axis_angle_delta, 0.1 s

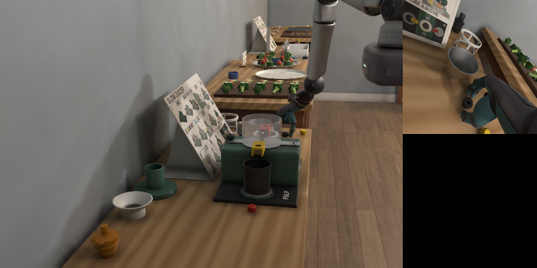R 400 -393 18, 0 0 -100, 85 -52 0, 38, tips 15 20 124, 24 73 125, 6 74 125, -10 40 66, -21 39 60. Base. Camera 275 1449 603, 23 -92 -30, -97 -24 -3

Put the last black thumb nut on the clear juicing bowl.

position: 0.0 0.2 0.0; gripper: 3.8; thumb: 0.0 0.0 0.0; index: 0.0 0.0 0.0; middle: 0.0 0.0 0.0; ring: 0.0 0.0 0.0; little: 0.0 0.0 0.0
base: 0.0 0.0 0.0
